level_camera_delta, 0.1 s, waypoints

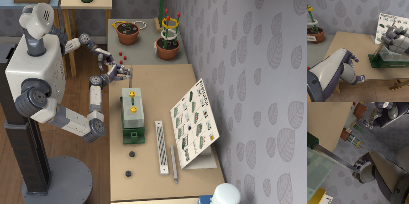R -51 1304 1513, 99 6 13, -13 3 99, 11, tips 15 31 124, 24 57 125, 7 56 125, -10 43 56, -22 42 51. L -190 1374 1639, 23 71 -67, -95 0 -32, 33, tips 15 -14 124, 15 -80 125, 6 -44 75, -10 -40 66, -21 -39 60. Camera 2295, 5 71 70, 100 -7 0

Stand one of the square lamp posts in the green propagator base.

R500504500500500500489t501519493i498490496m499490495r500500499l501499501 L500499501499500500501t500500500i500500500m500500500r500500500l499500499
